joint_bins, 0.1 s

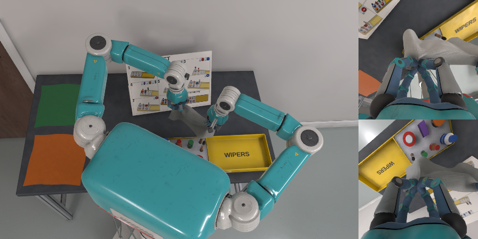R joints 89 41 -72 112 97 -82 43, 372 -56 1080, -1 13 -99, 70 71 9, 0, tips 0 -9 120, 5 0 118, 0 4 117, -7 0 119. L joints 90 50 -75 116 -81 78 39, 376 101 1080, 0 -14 -99, 71 -70 10, 5, tips 0 10 120, 9 0 120, 0 -9 120, -5 0 118. Torso joints 522. Base. Camera -252 -129 2167, 46 16 -87, 45 -89 8

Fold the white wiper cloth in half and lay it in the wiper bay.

128 128 128 129 128 128 128 0 128 128 128 128 128 128 128 128 128 128 128 128 128 128 128 128 128 128 129 0 128 128 128 128 128 128 128 128 128 128 128 128 128 128 128 128
